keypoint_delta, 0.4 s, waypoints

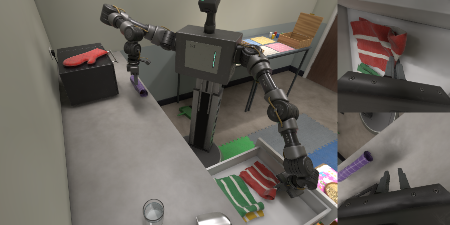R -200 627 1087, 0 100 0, 11 0 -99, 24. L 546 922 543, -16 93 32, 41 36 -84, 3. Camera 1739, 0 63 78, 100 0 0

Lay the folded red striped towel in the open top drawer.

R500500500500499500501499500 L503506496497498503501501495
